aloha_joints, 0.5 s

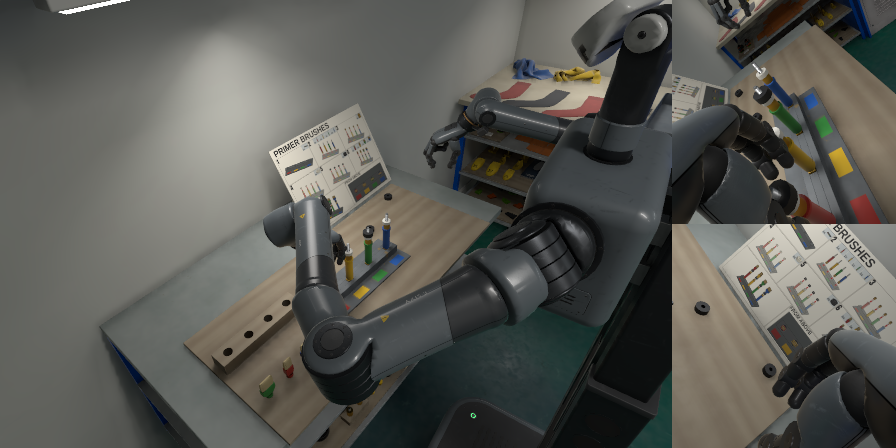R joints -17 61 13 126 65 -65 1, 471 -391 175, 0 0 -100, 94 35 0, 34, tips 17 21 124, 26 72 125, 6 72 124, -13 40 66. L joints 45 66 -49 111 102 -62 -46, 513 144 152, -1 -1 -100, -2 100 -1, 46, tips 17 -16 123, 26 -78 125, 6 -78 125, -13 -40 67. Torso joints 749. Camera 38 711 875, 48 -61 -63, -81 -58 -6
[0.780, 1.153, -0.849, 1.931, 1.783, -1.084, -0.799, 0.48, 0.017, -0.016, 0.123, 0.026, -0.078, 0.125, 0.006, -0.078, 0.125, -0.013, -0.040, 0.067, -0.294, 1.063, 0.235, 2.200, 1.126, -1.136, 0.011, 0.36, 0.017, 0.021, 0.124, 0.026, 0.072, 0.125, 0.006, 0.072, 0.124, -0.013, 0.040, 0.066, 0.749]

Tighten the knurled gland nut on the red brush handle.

[0.780, 1.153, -0.850, 1.931, 1.781, -1.084, -0.800, 0.33, 0.018, -0.029, 0.122, 0.026, -0.070, 0.125, 0.006, -0.070, 0.124, -0.013, -0.041, 0.067, -0.294, 1.062, 0.236, 2.200, 1.126, -1.136, 0.011, 0.35, 0.017, 0.022, 0.123, 0.026, 0.073, 0.125, 0.006, 0.072, 0.124, -0.013, 0.040, 0.066, 0.749]
